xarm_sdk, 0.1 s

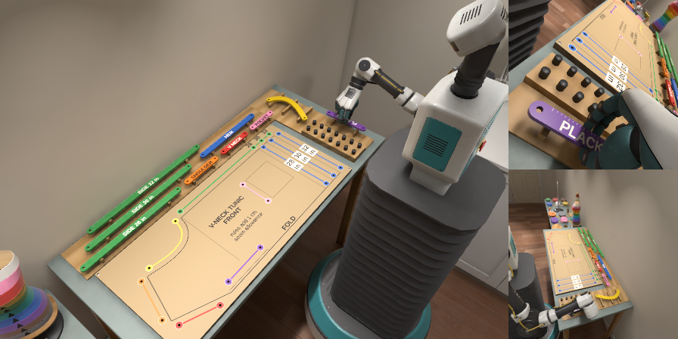R 407 -265 45, 0 4 -100, -1 100 4, 19, tips 15 29 124, 24 63 126, 7 64 125, -10 41 58, -21 41 53. Base. Camera -155 1017 1248, 42 -51 -75, -77 -64 0
arm.set_servo_cartesian([407.3, -264.7, 44.5, 177.9, 0.0, -179.4])
arm.set_gripper_position(171)
arm.move_thumb(14.9, 29.4, 124.0)
arm.move_index(23.8, 63.3, 125.6)
arm.move_middle(6.6, 64.0, 125.3)
arm.move_ring(-9.8, 40.8, 58.3)
arm.move_little(-21.5, 40.6, 53.1)
base.move(0.0, 0.0, 0.0)

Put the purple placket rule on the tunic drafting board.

arm.set_servo_cartesian([407.3, -264.9, 71.9, 177.8, 0.0, -181.9])
arm.set_gripper_position(41)
arm.move_thumb(16.0, 43.6, 120.5)
arm.move_index(22.7, 55.6, 123.5)
arm.move_middle(6.2, 57.3, 123.0)
arm.move_ring(-9.9, 41.2, 57.6)
arm.move_little(-21.5, 41.7, 51.9)
base.move(0.0, 0.1, 0.0)
